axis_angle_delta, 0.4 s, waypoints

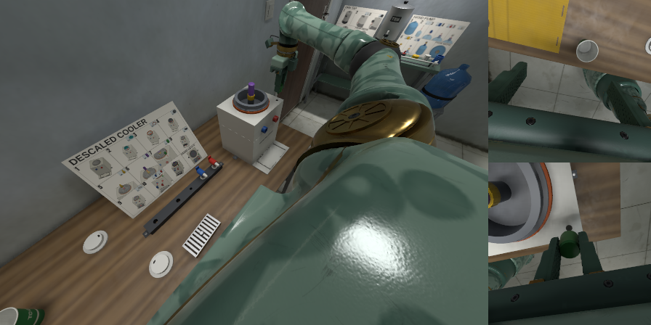R 367 -660 319, 1 0 -100, -1 -100 0, 25. L 301 415 347, 1 0 -100, 0 -100 0, 110. Base. Camera 90 -59 671, 36 -47 -80, -79 -61 0

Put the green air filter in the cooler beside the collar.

right position: 0.0 0.1 -2.2; gripper: 0.0
left position: 0.0 0.0 0.0
base: 0.0 0.0 0.0
